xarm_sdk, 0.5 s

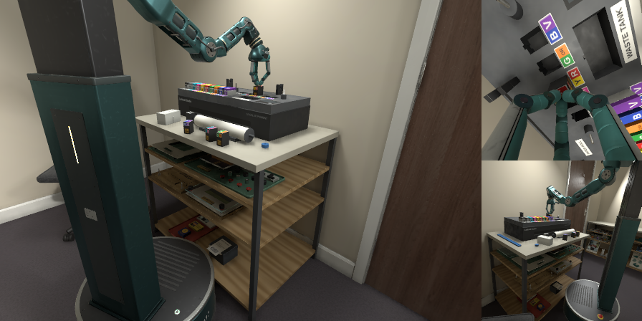R 599 -230 989, 1 -1 -100, -16 99 -1, 4, tips 0 -10 151, 9 5 151, -9 5 151. Base. Camera -582 -636 1107, 85 35 -38, 39 -92 2
arm.set_servo_cartesian([599.1, -229.6, 989.2, -179.3, 0.3, -171.0])
arm.set_gripper_position(22)
arm.move_thumb(0.0, -10.5, 151.4)
arm.move_index(8.6, 5.0, 151.1)
arm.move_middle(-8.8, 5.1, 151.1)
base.move(0.0, 0.0, 0.0)

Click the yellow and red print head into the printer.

arm.set_servo_cartesian([600.8, -229.5, 978.0, -180.0, -0.1, -171.0])
arm.set_gripper_position(0)
arm.move_thumb(0.0, -7.0, 150.4)
arm.move_index(4.9, 2.6, 150.0)
arm.move_middle(-5.1, 2.7, 149.9)
